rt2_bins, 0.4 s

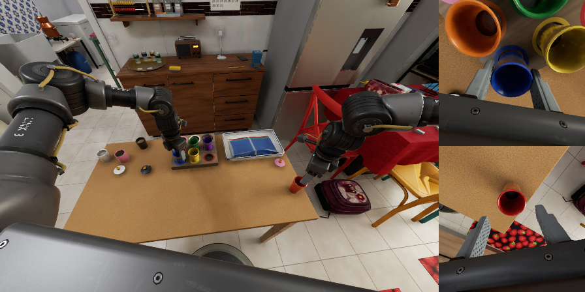R 457 -277 138, 0 0 -100, 87 -49 0, 66. L 519 270 73, 0 0 -100, -50 -87 0, 51. Base. Camera 127 12 633, 64 10 -76, 15 -99 0

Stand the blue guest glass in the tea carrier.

0 128 128 128 128 128 128 102 128 128 128 128 128 128 103 128 128 128
